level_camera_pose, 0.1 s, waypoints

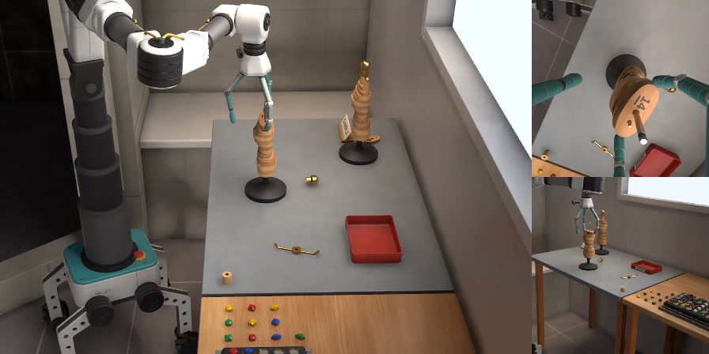R -26 1042 1912, 2 100 0, 100 -2 2, 103, tips 0 -64 200, 48 26 199, -50 27 199. Base. Camera 1285, 0 54 84, 100 0 0
R494760728502600500600498502103t500500500i500500500m500500500 B500500500

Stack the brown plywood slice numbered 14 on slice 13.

R493760728500600500600500502107t500497500i501501500m498502500
